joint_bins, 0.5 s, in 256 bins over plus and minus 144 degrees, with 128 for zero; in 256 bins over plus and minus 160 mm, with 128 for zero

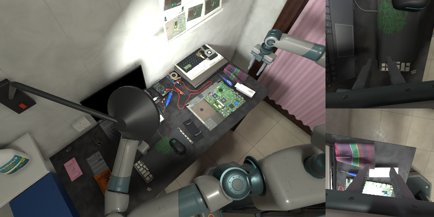R joints 89 33 -89 81 89 -90 -71, 698 -218 147, 0 0 -100, -87 -49 0, 56. L joints 111 104 -109 124 87 -93 -30, 332 572 128, 0 -1 -100, -77 -63 1, 36. Torso joints 642. Base. Camera 24 460 1131, 47 -4 -88, -19 -98 -5

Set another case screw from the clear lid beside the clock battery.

128 128 128 128 128 128 128 112 127 130 128 110 126 130 92 73 129 128 128 128
